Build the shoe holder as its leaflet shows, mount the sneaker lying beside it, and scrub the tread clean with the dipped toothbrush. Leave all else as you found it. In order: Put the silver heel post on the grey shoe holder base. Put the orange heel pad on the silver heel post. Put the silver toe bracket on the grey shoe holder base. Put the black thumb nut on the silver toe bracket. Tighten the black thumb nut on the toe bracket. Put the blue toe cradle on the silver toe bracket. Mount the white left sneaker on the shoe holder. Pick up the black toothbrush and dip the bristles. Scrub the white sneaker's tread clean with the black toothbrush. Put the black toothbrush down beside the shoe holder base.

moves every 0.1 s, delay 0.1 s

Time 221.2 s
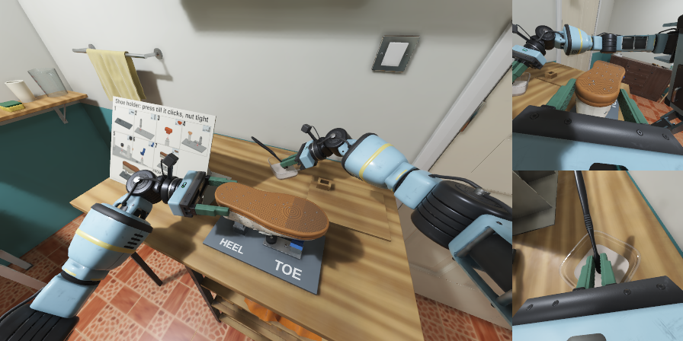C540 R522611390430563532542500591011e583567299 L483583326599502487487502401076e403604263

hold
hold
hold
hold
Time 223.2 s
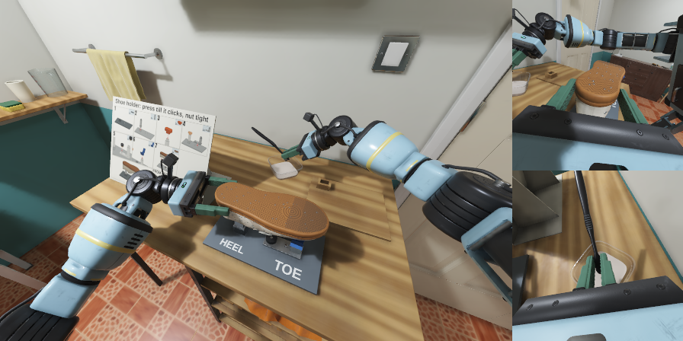C540 R522599389431564533543501590011e587561299 L483583326599502487487502401076e403604263

R503474478493514498500
R503477474492516498500
R504479473492517498500
R504480474492518498500
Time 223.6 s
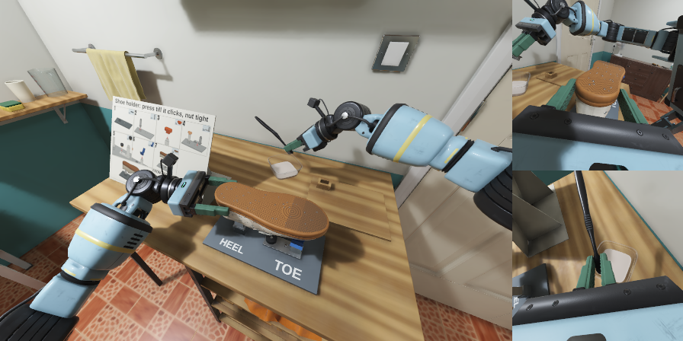C540 R523587380440569540560506579011e600549294 L482583326599502487487502401076e403604263

R503481474492518498500
R503482473491517498500
R503483472491517497500
R502486472491518497500
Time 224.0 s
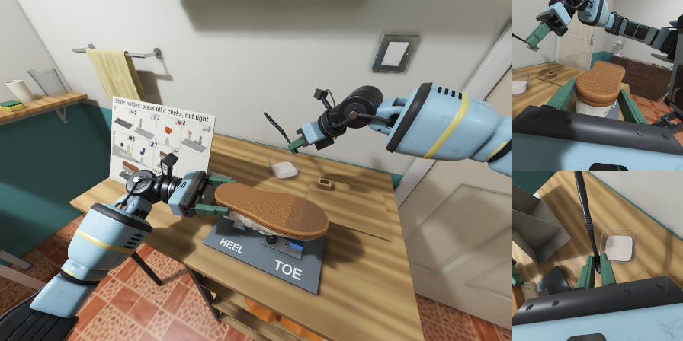C540 R525578369454576546579511560011e606538290 L483583326599502487487502401076e403604263

R500488471492518498500
R500491471492517498500
R500493470491517497500e494481499
R498495469491517497500e492481500
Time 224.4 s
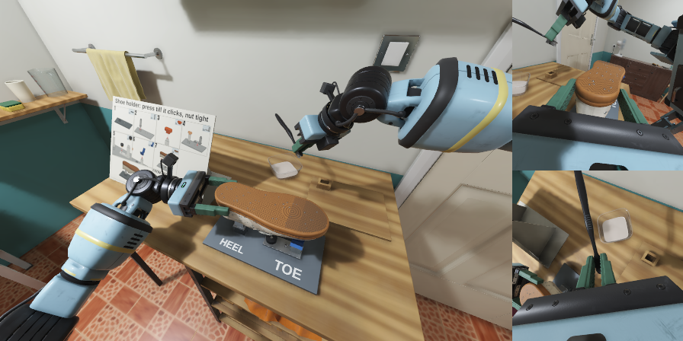C540 R525573357470583547593513535011e607530288 L483583326599502487487502401076e403604263

R497496468492517497500e492483500
R498498468492518498500
R498499468491518498500
R497498468491517497500
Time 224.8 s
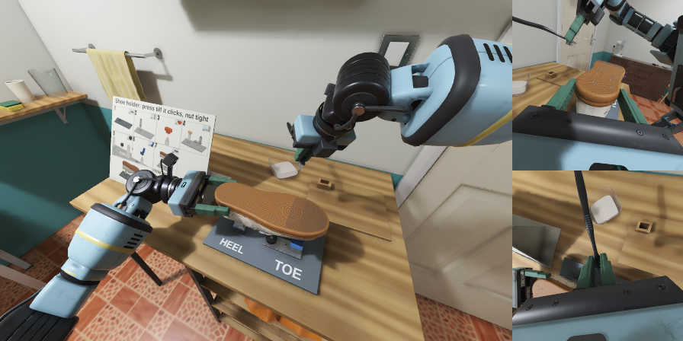C540 R525571343486589543599512508011e604523288 L483583326599502487487502401076e403603263

R497497467492517497500
R497498467492517497500
R497499467492517497500
R495506470493515498500e486490503
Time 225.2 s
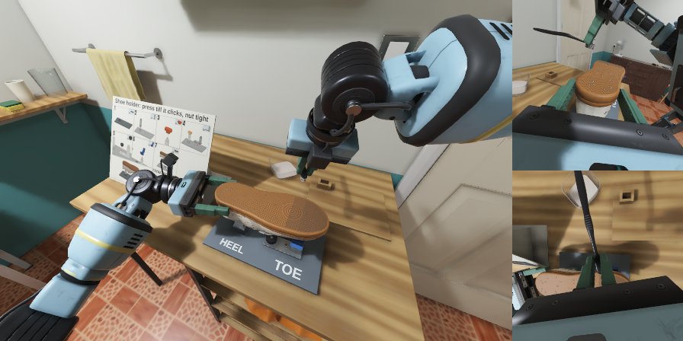C540 R524569329500594534598507481011e599518289 L483583326599502487487502401076e403603263

R494514473494512498500
R495517482496507499500
R497516489498503500500
R499510496
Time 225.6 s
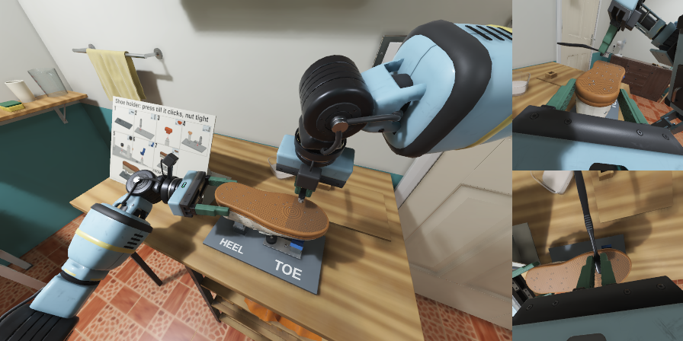C540 R522574318508596526593502463011e594516291 L483583326599502487487502401076e403604263

hold
R499500500500500500500
hold
hold
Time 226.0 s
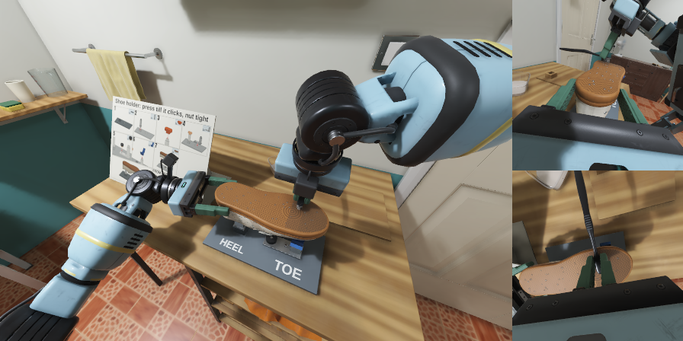C540 R521577316508596525593502462011e593517291 L483583326599502487487502401076e403604263

hold
R500501500
R500502500
R501504501
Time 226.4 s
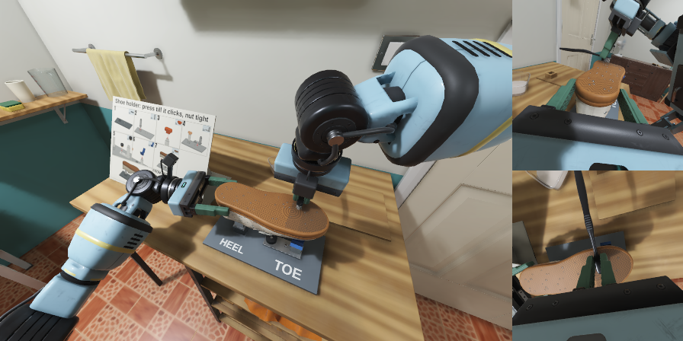C540 R521577316508596525593502462011e593517291 L483583326599502487487502401076e403604263

R501504501
R500504500
R500500500
hold
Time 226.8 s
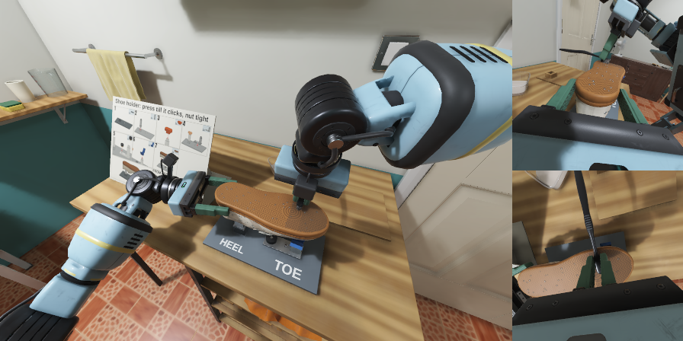C540 R521578317508596526593503462011e594518292 L483583326599502487487502401076e403604263

hold
hold
hold
hold
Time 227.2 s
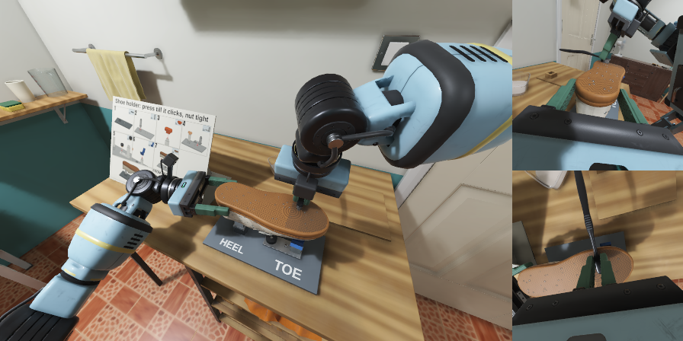C540 R521578317508596525593502462011e594518292 L483583326599502487487502401076e403604263

R497501494500500499500
R494503487
R492503482
R492503479
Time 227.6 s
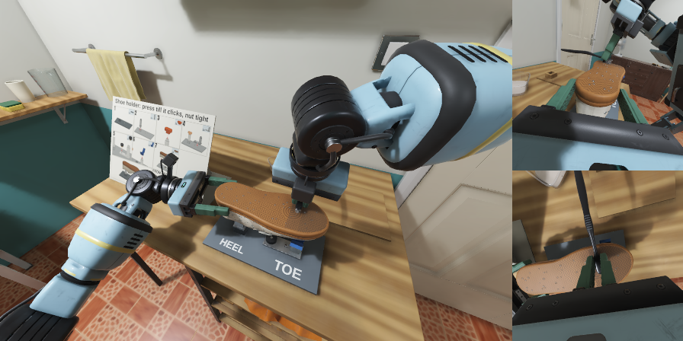C540 R520578314509596526593502462011e592517292 L482583326599502487487502401076e403604263

R491503478
R491503478
R492503480
R493503484
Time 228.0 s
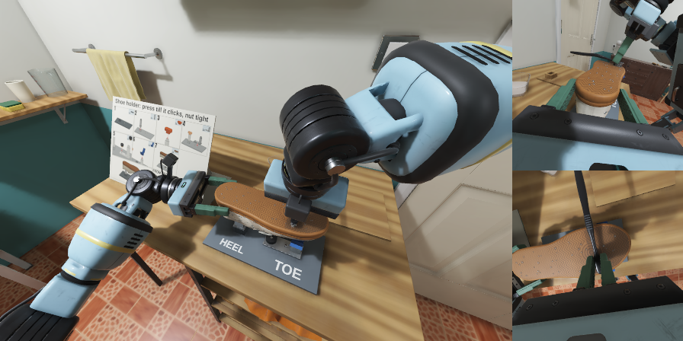C540 R516578306509596526593502462012e589515293 L482583326599502486486503401076e403604263

R496502490
hold
hold
hold
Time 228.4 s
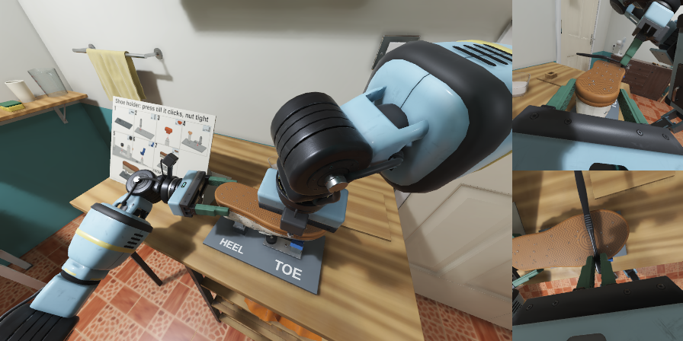C540 R514578301509596526593502463011e586514293 L483583326599502486486503401076e403603263

R503502506
R507502512499500500500
R510503518
R511503521e509502497
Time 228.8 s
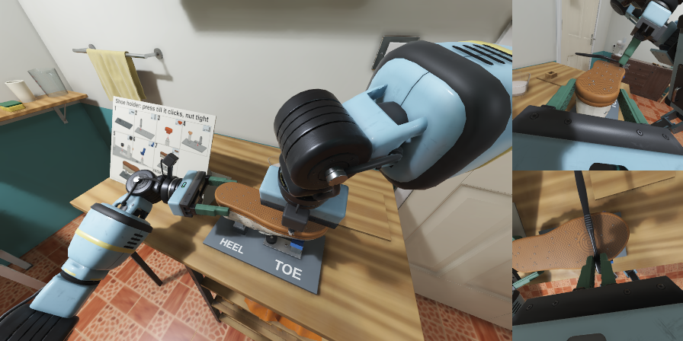C540 R516578303508596525593502463011e588515293 L483583326599502487487502401076e403604263

R511503522e509502497
R512503522
R512503521
R511503521
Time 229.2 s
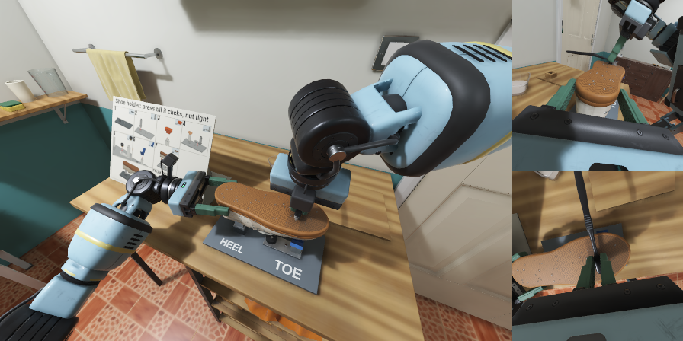C540 R520578312508597525593502463012e592516292 L483583326599501487487501401076e403604263

R510503519501501501500
R508502515
R503502504501500501500
R497502492501500501500
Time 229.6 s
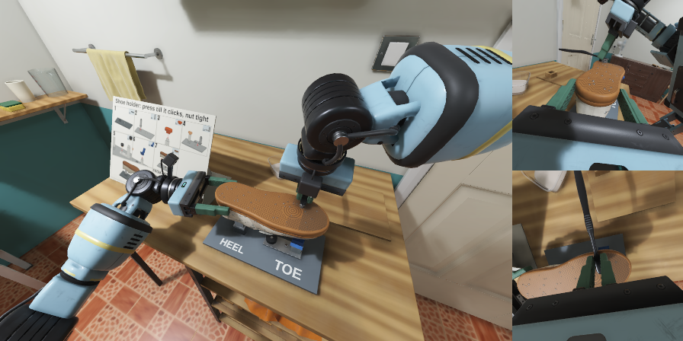C540 R524578319507597525592503462011e596519291 L483583326599502487487501401076e403604263

R494502483
R492502478500499501500
R491503477499499502500
R491503477499500502500
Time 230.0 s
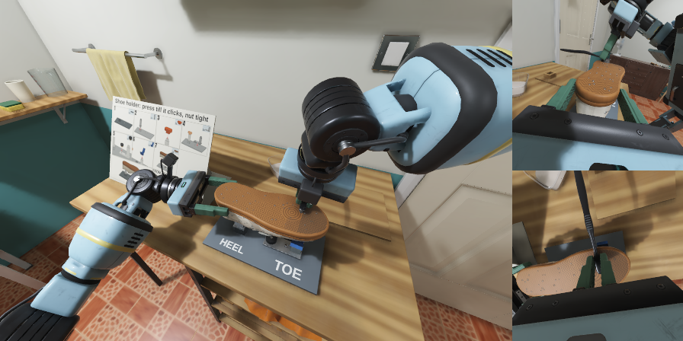C540 R522578314506596527592505462012e596518291 L482583325599502485485503401076e403603264

R491503477499500502500
R491502477e495495501
R492502479499499502500e495494500
R494502483500499502500
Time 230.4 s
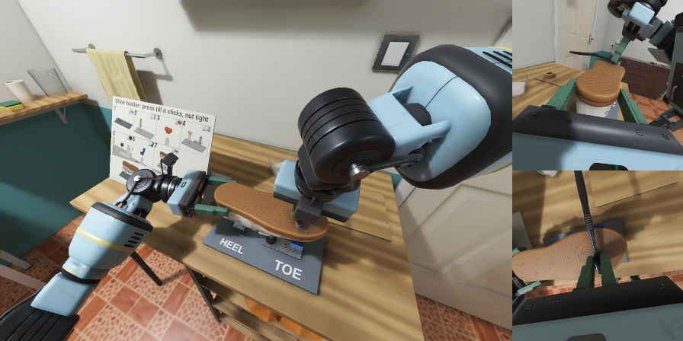C540 R519578305504596528592507462012e594516291 L482583325599502485485504401076e403603264

R499502495
R504502507500500501500
R509502515500501502500
R511502520
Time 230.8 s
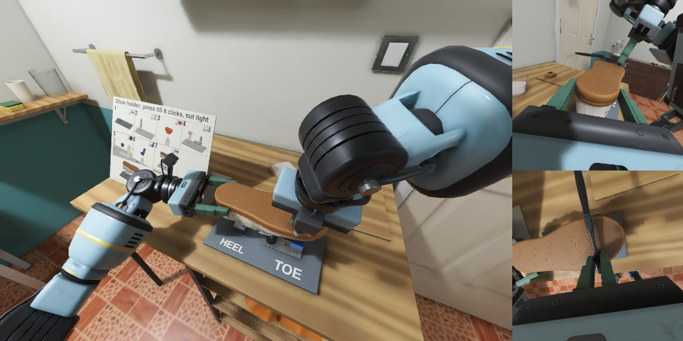C540 R518578303502596528592509463012e594516291 L483583326599502487487502401076e403603264

R511503522501500501500
R511502521501500501500
R511502522502500502500
R511502521
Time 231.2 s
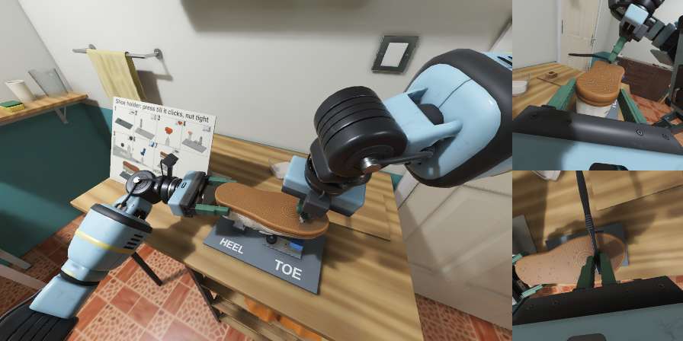C540 R523578311500596528592511462012e600519289 L483583326599502487487502401075e403604263

R509502518501500501500
R507502514501500501500
R502501504
R497501491501500501500e500495498
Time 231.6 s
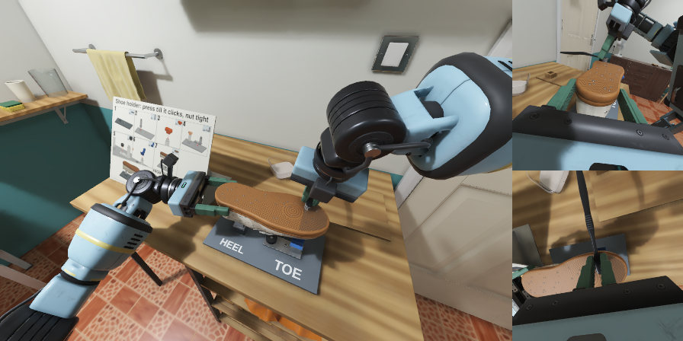C540 R526579318498596529592513463012e604522288 L483583326599502487487501401075e403604263

R494501482500500502500
R492501478500500502500
R491501478
R491502478
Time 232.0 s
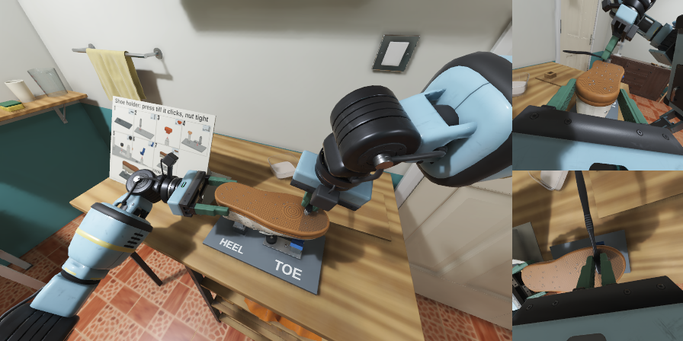C540 R525578312496595531591516462012e604520287 L482583325599502486486502401075e403603264

R492502478
R492502478
R493502481
R494502485
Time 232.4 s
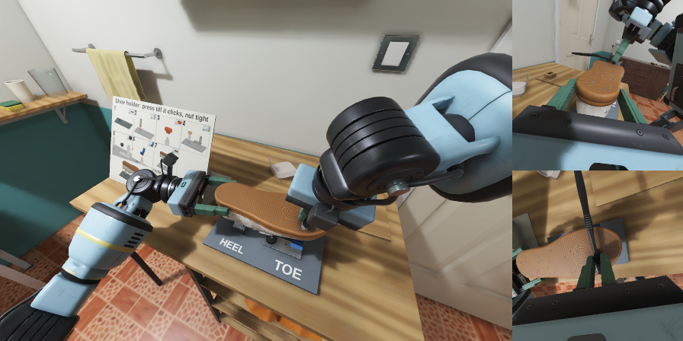C540 R521578304496595532591516462011e601518288 L482583325599502485485503401075e403603264

R499502496
R504502507
R508502515
R511502520
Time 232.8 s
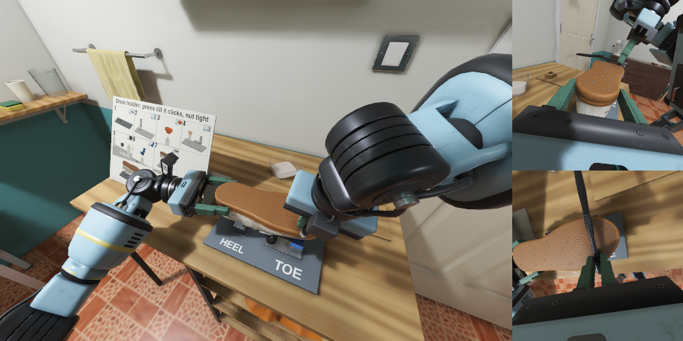C540 R521578302496595531591516463011e601518289 L483583326599502487487502401075e403603264

R511502522e510505496
R511502521e508504496
R510502521e508503496
R510502520
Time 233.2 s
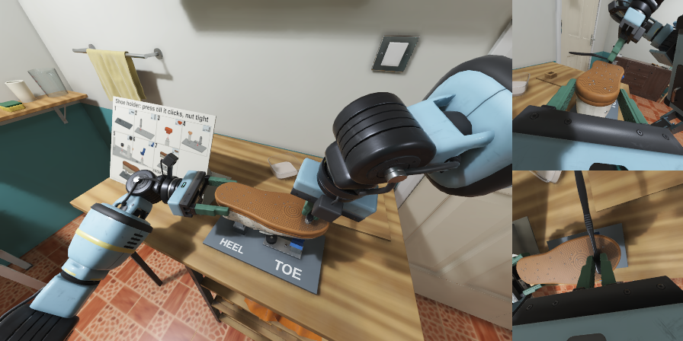C540 R525579310496595530591516463011e605521287 L482583326599501486486502401075e403604263

R509502518
R507501513
R502501503
R497501492
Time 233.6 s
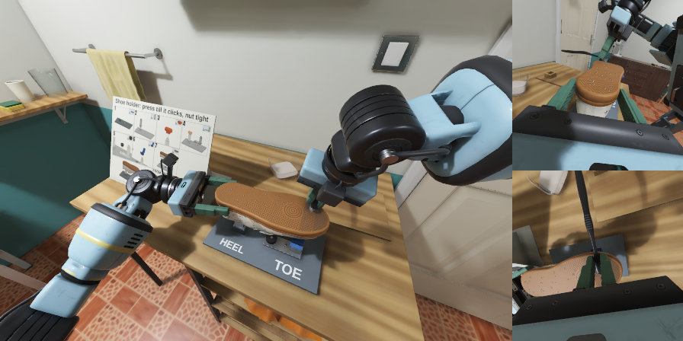C540 R529579316496595530591516463011e607522286 L482583326599501486486502401075e403604263

R494501484
R492501480
R492501479
R492502479
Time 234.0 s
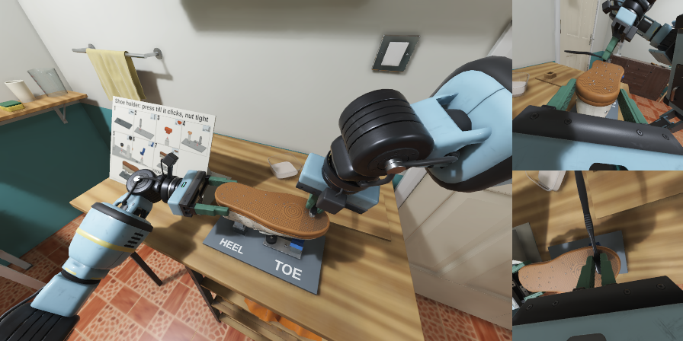C540 R527579311496595531591516463011e606521286 L482583325599502486486502401075e403603264

R492502480
R493502480
R494502482e493492501
R495502485e494494501
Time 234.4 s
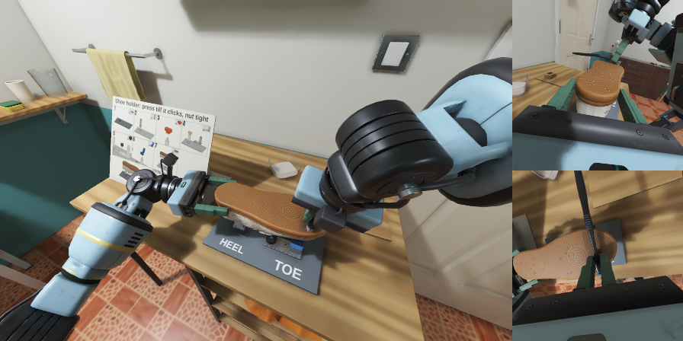C540 R524579303496595532591516463011e603520287 L482583325599502485485503401075e403603264

R499502496
R504502507
R508502515
R510503519
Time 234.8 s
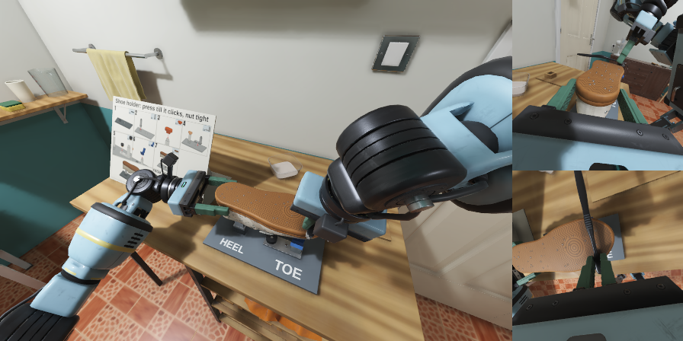C540 R523579301495595531591516463011e603519287 L483583326599502486486502401075e403603264

R510503521
R510502521
R510502521
R510502519
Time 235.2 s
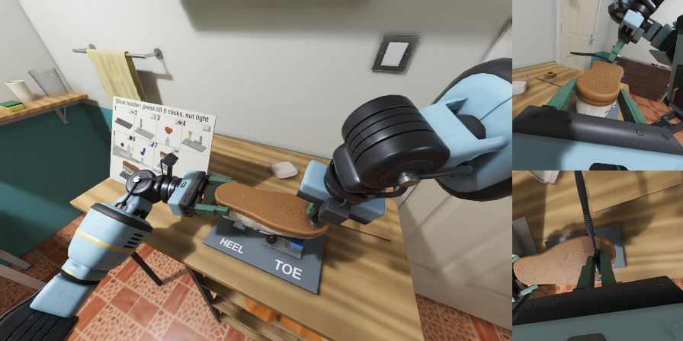C540 R527579309496595530591516463011e607521286 L482583326599501486486502401075e403604264

R509502517
R507502514
R504501509
Re500497499
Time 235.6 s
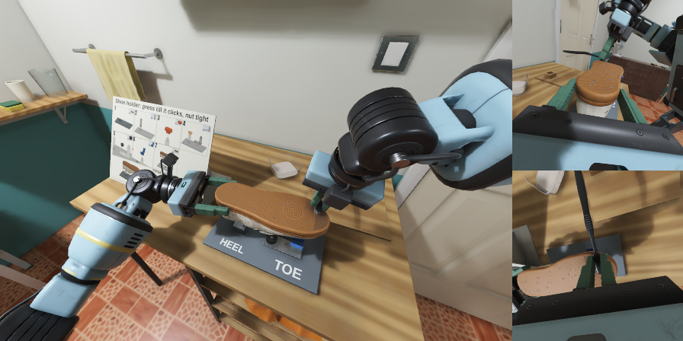C540 R531579315496595530591516463011e609524285 L482583326599501486486502401075e403603264

hold
hold
R497502493499500500500
R494502485499500501500
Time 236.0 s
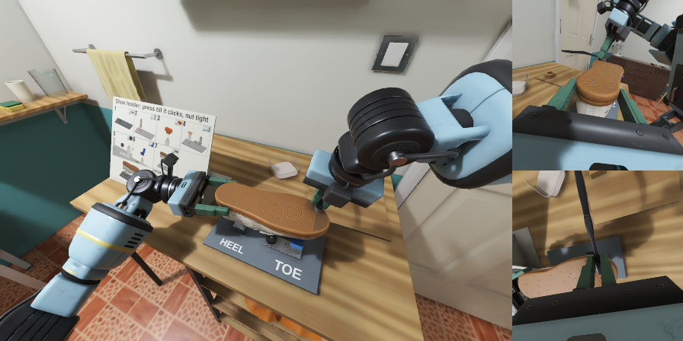C540 R531580316496595531591516462011e609523284 L482583326599501486485502401075e403603264

R492502479
R491502475498499500500
R490502475
R490502476
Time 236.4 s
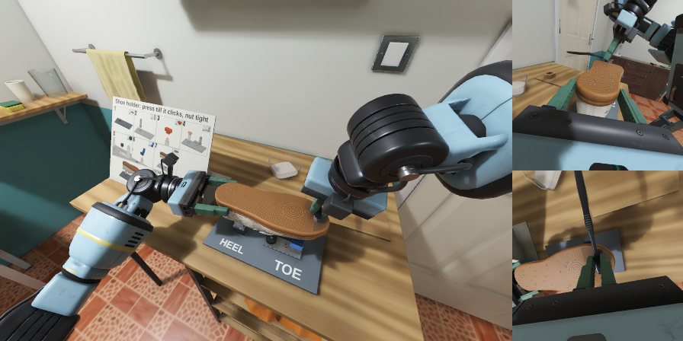C540 R529579309496595530591516462012e608522285 L482583325599501485485502401075e403603264

R491502477
R493502481e494494502
R496502488
hold
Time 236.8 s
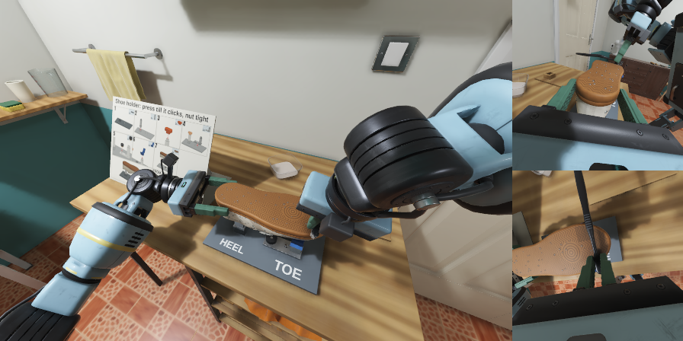C540 R525579300496595530591516462011e605520286 L482583325599502485485503401075e404603264

hold
hold
R503502506
R507503513
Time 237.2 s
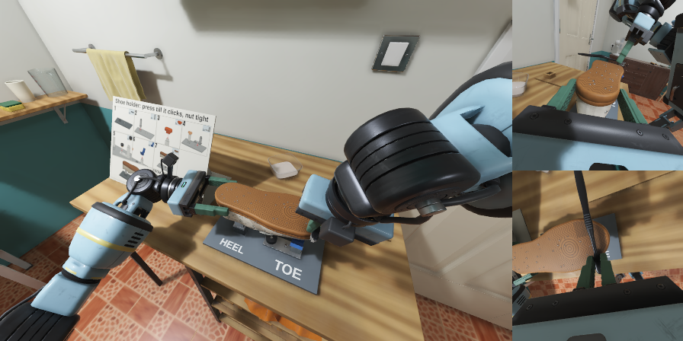C540 R525579299496595530591516462011e605519286 L482583325599502485485503401075e403603264

R511503519
R513504522
R513504523
R513504522
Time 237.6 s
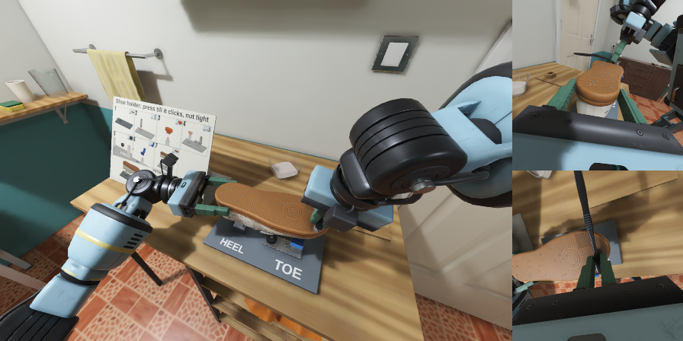C540 R528579305495596528591516463012e609522285 L483583325599501486486502401075e403604264

R511504520
R509503516
R503503505
R498502494e498495500
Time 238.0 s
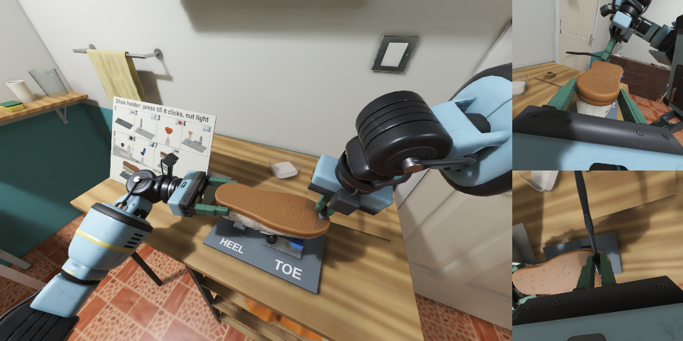C540 R533580312495596529591516463011e612524283 L483583325599501486486502401075e403603264

R494502485501500500500
R491502479
R490502477
R490502479
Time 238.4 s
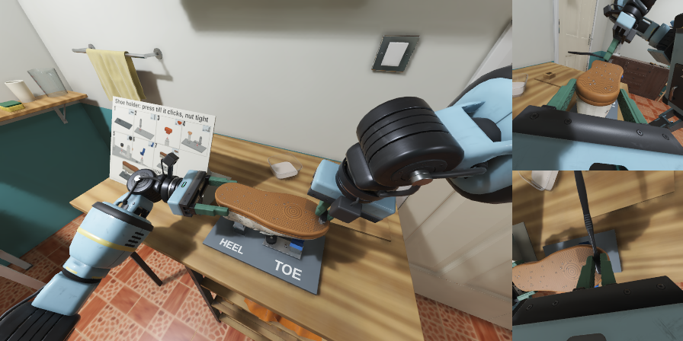C540 R531580308496595531591516462011e610522283 L482583325599501484484503401075e404603264

R492502481
R493502484
R498502495
R502502506
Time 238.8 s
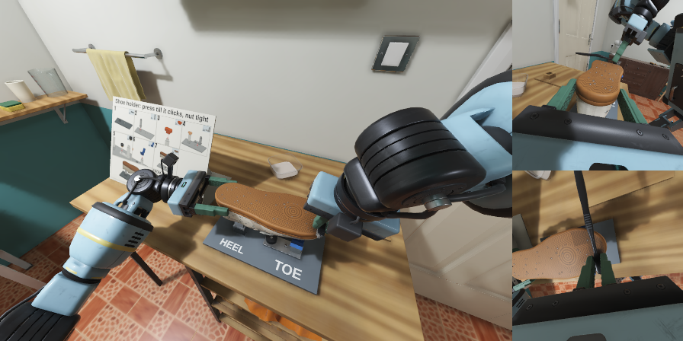C540 R528580301496595531591516462012e608521284 L482583325599502484484503401075e404603264

R506502514
R509503520
R509503520e506503496
R509503520e505501496
